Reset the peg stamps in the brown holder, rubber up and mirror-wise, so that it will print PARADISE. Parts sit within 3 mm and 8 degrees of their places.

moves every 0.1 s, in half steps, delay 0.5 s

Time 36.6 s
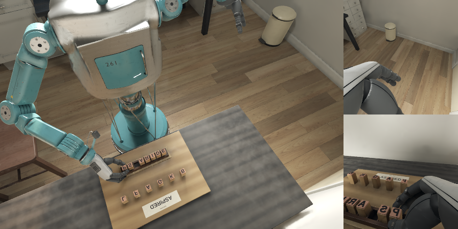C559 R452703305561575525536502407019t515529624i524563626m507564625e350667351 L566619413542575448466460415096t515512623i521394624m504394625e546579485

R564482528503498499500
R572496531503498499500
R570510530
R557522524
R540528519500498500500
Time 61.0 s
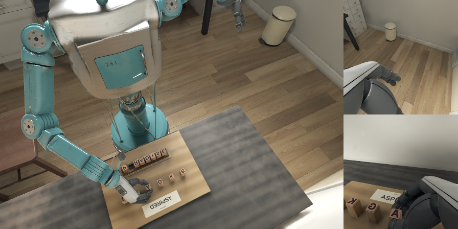C559 R478705286560575527538503408015t515530624i524559626m506561625e379665335 L566619413542575448466460415096t515512623i521394624m504394625e546579485

R482458526496498501500
R466468542491500501500e447494509
R452482559489500503500
R445492569486500504500
R443500570486500504500
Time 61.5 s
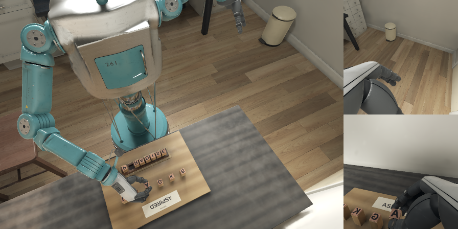C559 R477694286560576527538503408015t515530624i524558626m506561625e377663334 L566619413542575448466460415096t515512623i521394624m504394625e546579485

R449502564487500502500
R462504549491500501500
R475504532494500500500
R487504515
R496502505
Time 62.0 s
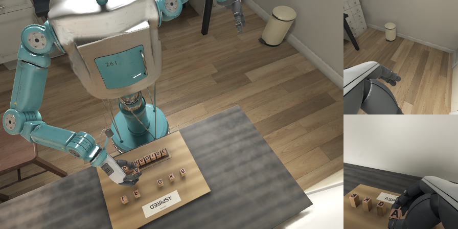C559 R466689299557580519538495408015t515530624i524558626m506560625e363662338 L566619413542575448466460415096t515512623i521394624m504394625e546579485

hold
hold
R500508500504506501500
R500516500504512501500
R498526499502510501500
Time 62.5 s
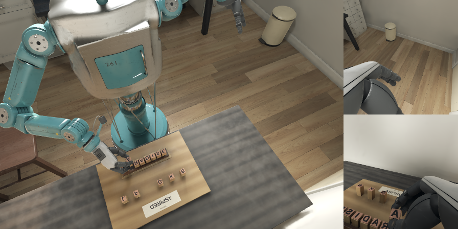C559 R458690308557581514538489408015t515530624i524558626m506560625e352663345 L566619413542575448466460415096t515512623i521394624m504394625e546579485

R499530497
R499530497
R500524500
R499518502
R500510500
R501506498
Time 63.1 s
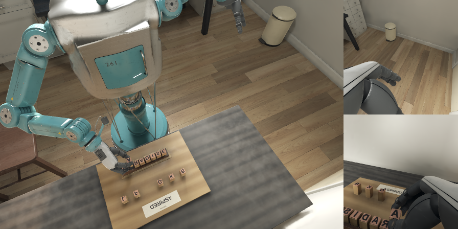C559 R458693308557581512533491406015t515530624i524558626m506560625e353665347 L566619413542575448466460415096t515512623i521394624m504394625e546579485

R500504500
R501502504
R501502504502500501500
R499508502507500498500
R499514496511500497500
